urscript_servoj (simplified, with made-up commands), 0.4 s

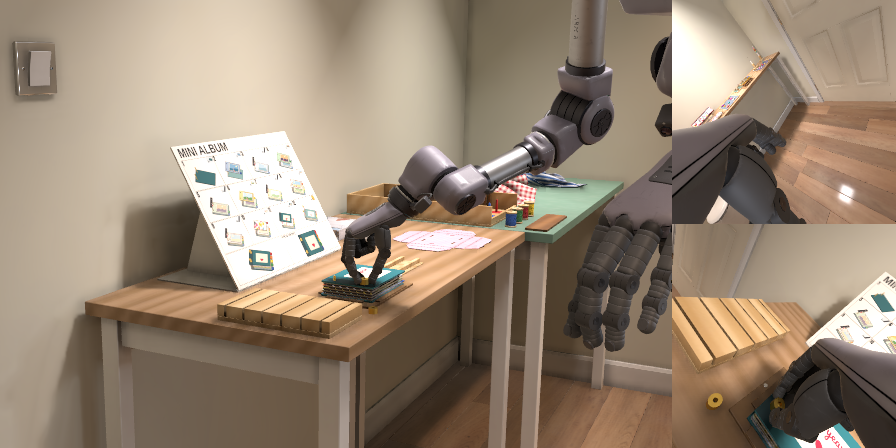R joints -22 16 94 -18 -42 55, 339 -422 49, 4 -2 -100, 82 -57 5, 7, tips 15 35 124, 21 59 125, 5 55 125, -12 43 56, -28 39 51. L joints 22 23 85 23 -71 -2, 592 425 239, 0 0 -100, -100 0 0, 96, tips 15 12 123, 26 -105 124, 5 -106 125, -16 -106 122, -40 -102 103. Torso joints 770. Base. Camera 1124 892 439, -47 -86 -19, -88 48 1
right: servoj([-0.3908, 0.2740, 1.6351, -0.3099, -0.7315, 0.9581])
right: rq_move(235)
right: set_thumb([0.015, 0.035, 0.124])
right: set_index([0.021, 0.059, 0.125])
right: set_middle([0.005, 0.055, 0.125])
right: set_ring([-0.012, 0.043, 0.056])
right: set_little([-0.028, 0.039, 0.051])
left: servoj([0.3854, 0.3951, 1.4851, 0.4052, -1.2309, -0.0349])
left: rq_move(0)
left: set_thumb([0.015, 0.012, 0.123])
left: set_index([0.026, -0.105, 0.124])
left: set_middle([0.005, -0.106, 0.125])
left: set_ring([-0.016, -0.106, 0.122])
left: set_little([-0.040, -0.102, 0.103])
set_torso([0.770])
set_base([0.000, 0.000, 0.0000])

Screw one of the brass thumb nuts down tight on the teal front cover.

right: servoj([-0.1349, 0.0949, 1.4444, -0.6161, -1.3490, 1.7136])
right: rq_move(255)
right: set_thumb([0.017, 0.045, 0.121])
right: set_index([0.021, 0.053, 0.123])
right: set_middle([0.005, 0.052, 0.124])
right: set_little([-0.027, 0.040, 0.051])
left: servoj([0.3868, 0.3943, 1.4838, 0.4049, -1.2314, -0.0353])
set_base([0.000, 0.000, 0.0002])
